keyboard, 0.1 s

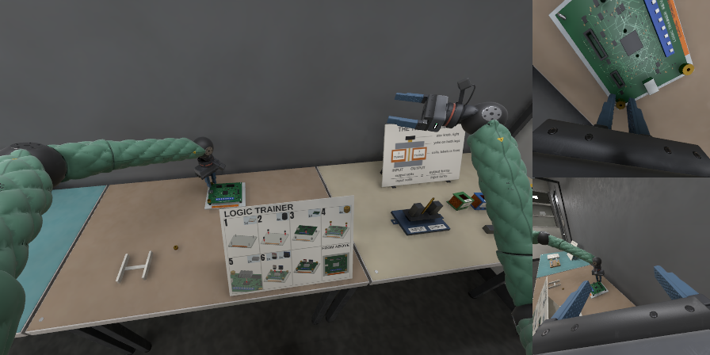R 396 288 629, -87 7 49, 47 -23 85, 110. L -266 724 751, 0 100 0, -63 0 -77, 22. Base. Camera 765, 0 68 74, 100 0 0

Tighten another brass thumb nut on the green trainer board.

L> w1 q10
